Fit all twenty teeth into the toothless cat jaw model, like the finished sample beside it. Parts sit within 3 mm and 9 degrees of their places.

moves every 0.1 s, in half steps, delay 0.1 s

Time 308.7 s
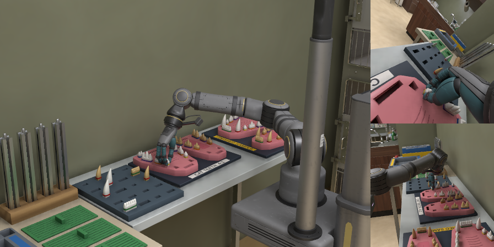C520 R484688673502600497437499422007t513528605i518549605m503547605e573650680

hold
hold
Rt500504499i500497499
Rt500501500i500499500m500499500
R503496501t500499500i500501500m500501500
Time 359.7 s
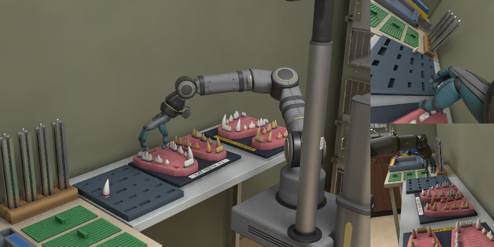C520 R473671662502600498400502491042t513512605i518567606m503566605e578622672

R381498389504580502500e367430385
R383496385505582504500e364458380
R388496382505582504500e361490379
R399510385505580504500e366520383
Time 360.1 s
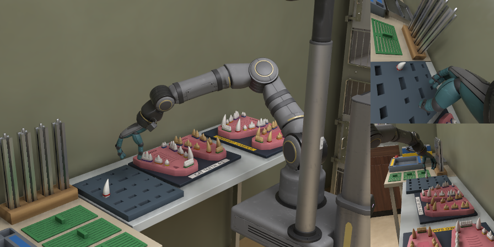C520 R454672645502600498405503532042t513512605i518567606m503566605e558610657

R411528394505576504500
R433540416504562502500
R453542439504546502500
R475530464504528502500
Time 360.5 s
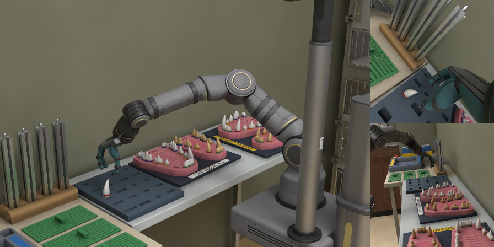C520 R441676630501600499424501565042t513512605i518567606m503566605e538615641

R490518483
hold
hold
hold
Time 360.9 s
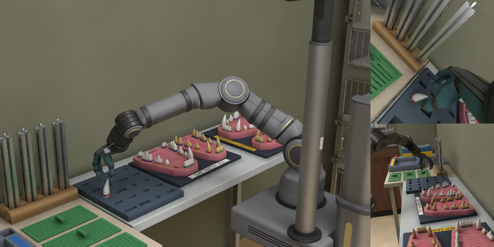C520 R439679627500600500430499571042t513512605i518567606m503566605e533619635

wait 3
R502498503
hold
hold
R501522502t500506500i500495500m500495500
R503546501499502498500
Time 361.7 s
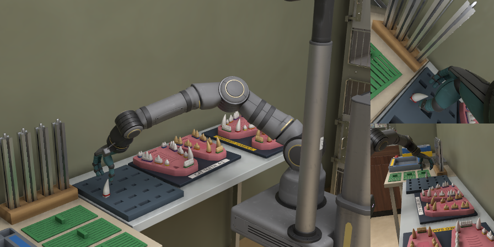C520 R439679627500600501430499571042t513512605i518567606m503566605e533619635

R503566501i500495500m500495500
R503568501t500505500i500494500m500495500
R502554503t500504500i500494500m500495500
R501536502t500504500i500494500m500495500
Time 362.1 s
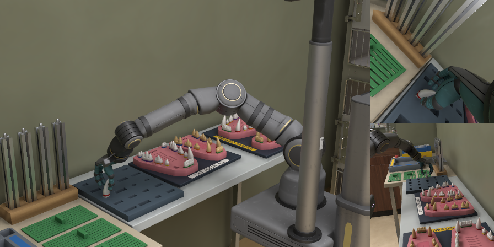C520 R439688627501600500431500572029t513518605i518560606m503560605e531621635

R501518502t500504500i500494500m500495500
Rt500505500i500494500m500495500
Rt500505500i500494500m500495500
Rt500505500i500494500m500495500
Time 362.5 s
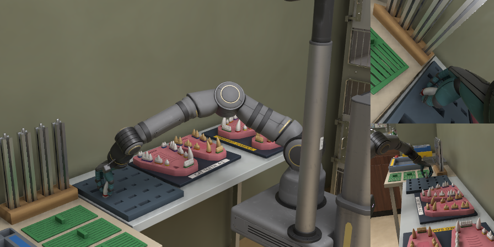C520 R439692627501600500431500572018t513523605i518553606m503554605e530623635

Rt500505500i500493500m500495500
Rt500501500i500498500m500495500
Rm500495500
Rm500494500
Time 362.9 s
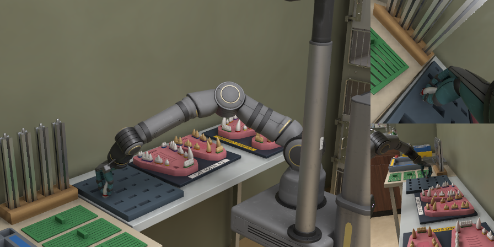C520 R439692627500600500431500572012t513525605i518550606m503548606e530623635

R501498502t500507498i499493498m501499499
R503486501498498501500t500512497i499491498
R505470504498496501500t500511497i499493498
R514440513498486501500t500508498i500494498m500499499e527470523
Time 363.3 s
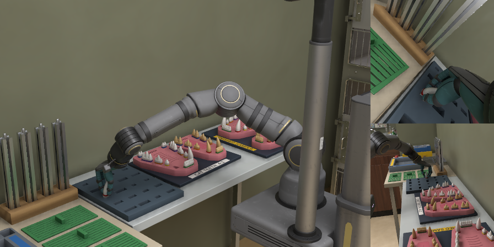C520 R439691627500600500430500572010t513526605i518549606m504548606e530622635

R526418522500472500500t501507498m500498499e550452538
R546412540500456500500e578436559
R563420554500440500500e601432571
R580444567500430500500t502508498e616440581
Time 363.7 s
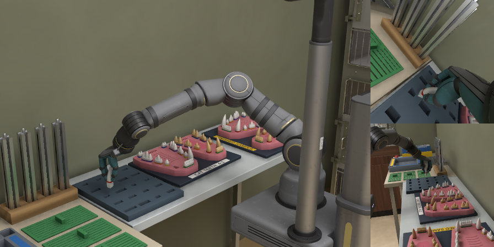C520 R443680630500600500421500561010t512526605i518548606m504548605e536616640

R590468573500424500500t502509498i499493498m500497499e621460585
R595486577500422500500t502510498e622484591
R596496579500420500500
R596498579498420501500
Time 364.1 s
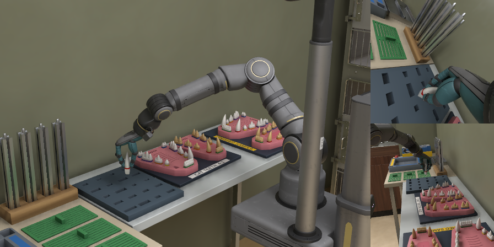C520 R456675640501600500403501526010t512526605i518549606m503548605e554609652

R594498580498420501500
R595496581498422501500
R595494581499420503500e596606590
R595496581499420503500e582612575
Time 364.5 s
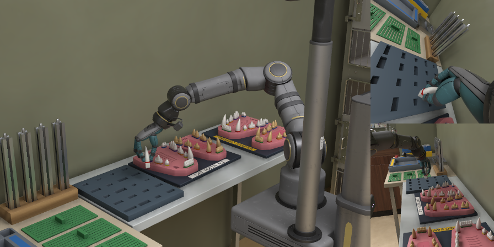C520 R470675652501600500401501485010t513526605i518549606m503548606e571616667

R594502580498420501500e569612560
R590520575498422501500
R582538566497426499500
R564548551497438499500
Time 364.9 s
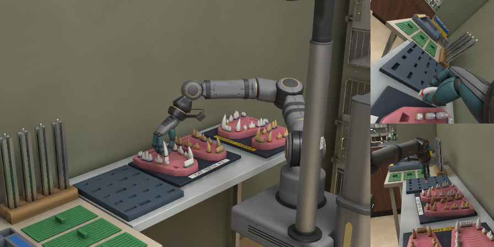C520 R484676664499600501415500447010t513526605i518549606m503548606e583631677

R544548537497454499500
R526534522499472498500
hold
R505508504500494500500
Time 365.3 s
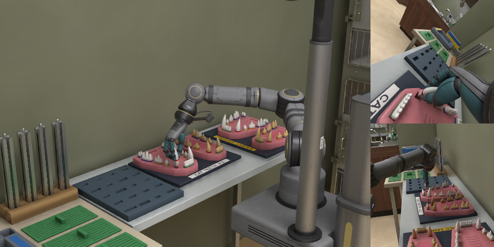C520 R491682669499600500430499428010t513526605i518549606m503548606e585641680

R501502502500498500500
hold
Rt503509497
hold
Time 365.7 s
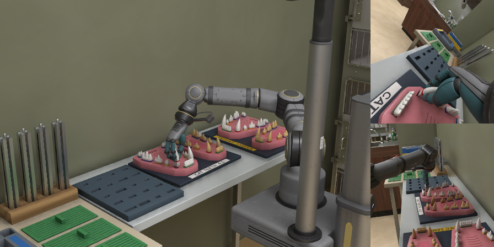C520 R492683670500600500432499427010t513526605i518549606m503548606e585642680

hold
hold
R499500498
hold
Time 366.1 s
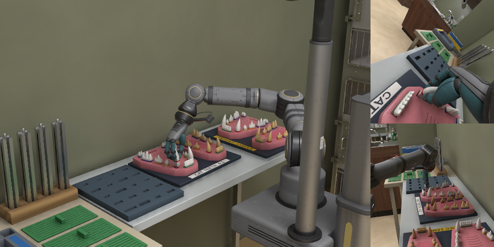C520 R492683670500600500432500427010t514526605i518549607m503548605e585642680

hold
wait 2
R500500500498502501500
R498500501494504501500
R497502502492506502500
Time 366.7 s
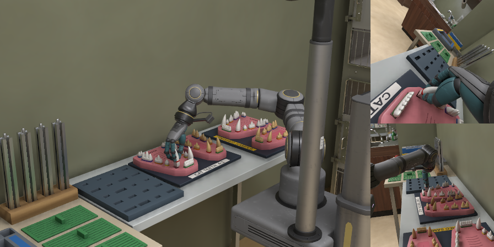C520 R491683669499600499431499427010t514526605i518549607m503548605e585642680

R497506502
R498510501
R501514502
R501514502t501509498i499492497
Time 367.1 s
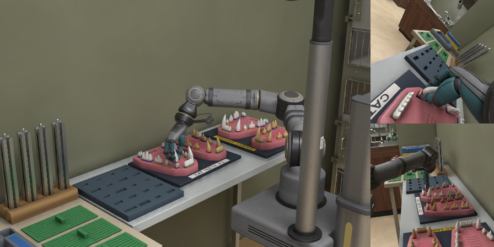C520 R491684669499600496430496429010t514526605i518549607m503548605e585643680

R501514502
R500514500
R500514500
R500514500
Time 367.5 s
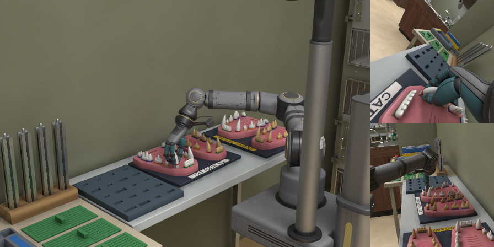C520 R491686669499600496430496429010t513526605i518548606m503548605e585644680

R500514500
R500512500
hold
hold
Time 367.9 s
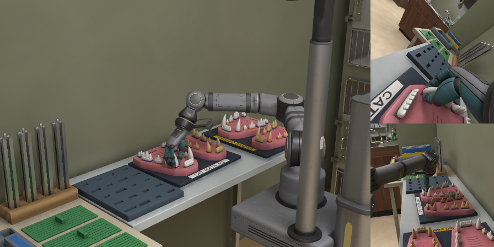C520 R491688669499600496430496429010t513526605i518548606m503548605e585645680

hold
Rt501507498i500495498
R500498500t500502500i500498500m500499500
Rt500499500i500501500m500501500
R500496500t500499500m500502500
Rt500498500i500502500m500502500
R501494502t500498500i500503500m500503500
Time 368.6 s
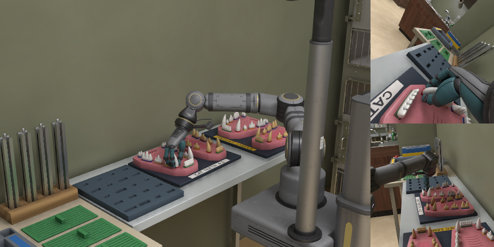C520 R491688669499600496430496429013t513524605i518550606m503549605e585645681

R501486502t500495500i500507500m500507500
R503472498t500491500i499512499m500512500e502494499
R510448490t500489499i499514499m500514500e508486498
R520422479t500493499
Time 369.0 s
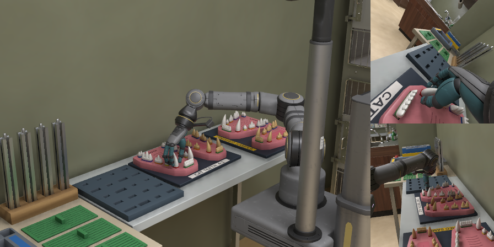C520 R491686669499600496430496429028t513518605i518558606m503557606e585644680

R536402466i500505500
R549392453i500501500
R556390445
R558392444
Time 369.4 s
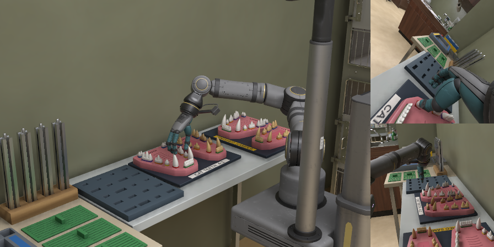C520 R496672664498600496429496429040t513513604i518566606m503565606e589639679

R547408454e535466484
R534428467
R520454482
hold
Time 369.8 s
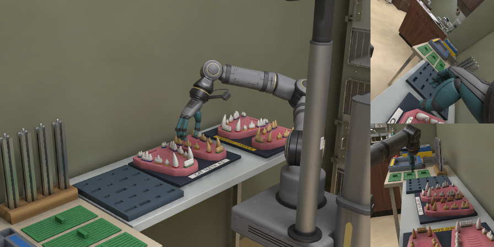C520 R503658657498600497429496429040t513512604i518566606m503565606e596633677

hold
R502496499
hold
hold
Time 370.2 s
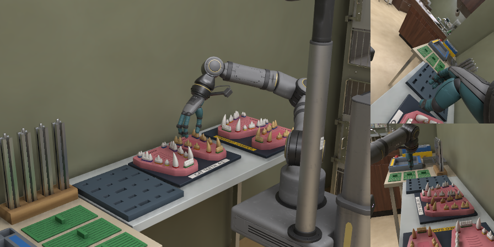C520 R504656656499600496430496429041t513512604i518566606m503565606e596632676

hold
hold
hold
hold
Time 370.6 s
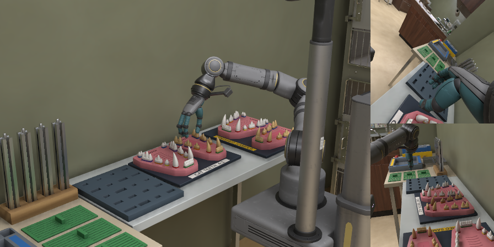C520 R504656656499600496430496429041t513512604i518566606m503565606e596632676

hold
hold
hold
hold
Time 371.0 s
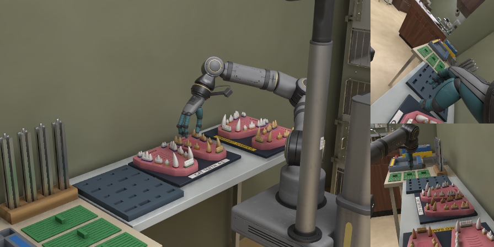C520 R504656656499600496430496429041t513512604i518566606m503565606e596632676

done
